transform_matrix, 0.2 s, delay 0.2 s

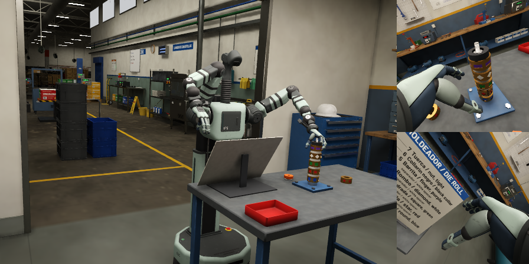R 385 -350 296, 0 0 -100, 100 0 0, 81, tips 13 -10 103, 18 89 104, 3 90 105, -11 90 102. L 536 280 201, 18 -51 -84, -98 -19 -10, 76, tips 13 5 105, 20 -84 105, 5 -84 105, -8 -34 55. Base. Camera 1774 -1180 546, -85 50 -16, 49 87 5
right matrix: 0.000 1.000 -0.002 0.385 1.000 0.000 0.000 -0.350 0.000 -0.002 -1.000 0.296; gripper: 0.081; thumb: 0.013 -0.010 0.103; index: 0.018 0.089 0.104; middle: 0.003 0.090 0.105; ring: -0.011 0.090 0.102
left matrix: 0.112 -0.977 0.184 0.536 -0.839 -0.192 -0.509 0.280 0.532 -0.097 -0.841 0.201; gripper: 0.076; thumb: 0.013 0.005 0.105; index: 0.020 -0.084 0.105; middle: 0.005 -0.084 0.105; ring: -0.008 -0.034 0.055
base: 0.000 0.000 0.000

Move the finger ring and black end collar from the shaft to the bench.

right matrix: 0.000 1.000 -0.002 0.385 1.000 0.000 0.000 -0.350 0.000 -0.002 -1.000 0.295
left matrix: 0.338 -0.894 0.295 0.570 -0.701 -0.449 -0.555 0.266 0.628 -0.019 -0.778 0.226; gripper: 0.077; thumb: 0.013 0.006 0.105; index: 0.020 -0.084 0.106; middle: 0.005 -0.085 0.105
